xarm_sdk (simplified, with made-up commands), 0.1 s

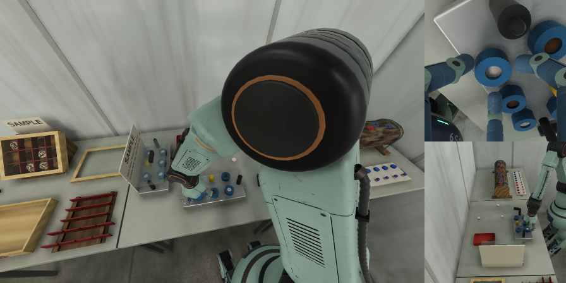R 303 183 899, 7 -12 -99, 51 -85 14, 48, tips 0 -33 147, 27 15 147, -27 15 147. Base. Camera 48 190 1519, 63 -17 -75, -25 -97 0
arm.set_servo_cartesian([302.6, 183.1, 899.3, 171.9, 0.3, 30.7])
arm.set_gripper_position(286)
arm.move_thumb(0.0, -33.0, 147.1)
arm.move_index(27.1, 15.5, 146.8)
arm.move_middle(-27.5, 15.5, 146.7)
base.move(0.0, 0.0, 0.0)

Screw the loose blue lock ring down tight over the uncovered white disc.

arm.set_servo_cartesian([305.2, 180.3, 896.6, 169.0, 0.3, 30.8])
arm.move_thumb(0.0, -32.4, 147.0)
arm.move_index(27.9, 15.5, 146.8)
arm.move_middle(-27.9, 15.5, 146.7)
base.move(0.0, 0.2, 0.0)
